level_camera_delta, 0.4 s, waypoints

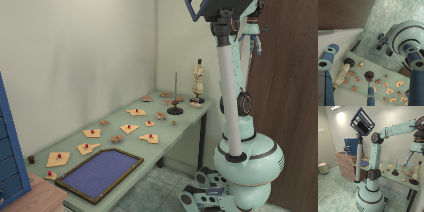R 507 233 1362, 0 100 0, -55 0 -84, 142, tips 0 -81 147, 70 41 147, -70 41 147. Base. Camera 631, 0 39 92, 100 0 0

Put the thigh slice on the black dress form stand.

R441460544500473500471t500516499i483490499m517490499 B500500500
